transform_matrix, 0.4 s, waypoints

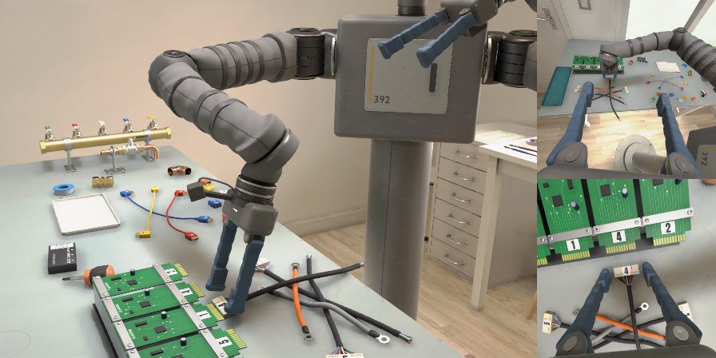R 615 -264 32, 20 -23 -95, -76 -65 0, 63. L 357 -9 394, 41 -74 -54, -88 -48 0, 124. Camera 1397 -12 496, -93 -21 -31, -23 97 0
right matrix: 0.617 -0.762 0.196 0.615 -0.726 -0.648 -0.230 -0.264 0.302 0.000 -0.953 0.032; gripper: 0.063
left matrix: 0.253 -0.878 0.406 0.357 -0.472 -0.478 -0.741 -0.009 0.845 -0.004 -0.535 0.394; gripper: 0.124

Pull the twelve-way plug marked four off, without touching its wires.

right matrix: 0.617 -0.762 0.195 0.601 -0.726 -0.648 -0.231 -0.248 0.302 0.001 -0.953 0.121; gripper: 0.100
